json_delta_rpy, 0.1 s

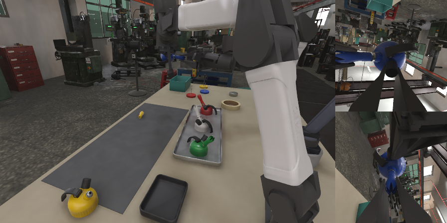R 456 -88 265, 98 -19 2, -3 -6 100, 17. L 516 -66 282, 44 -86 -26, 89 45 1, 18. Camera 178 583 363, 41 -81 -43, -89 -46 1

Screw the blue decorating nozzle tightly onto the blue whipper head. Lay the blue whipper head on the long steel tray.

{"right": {"grip": 0.48}, "left": {"grip": 0.10}}
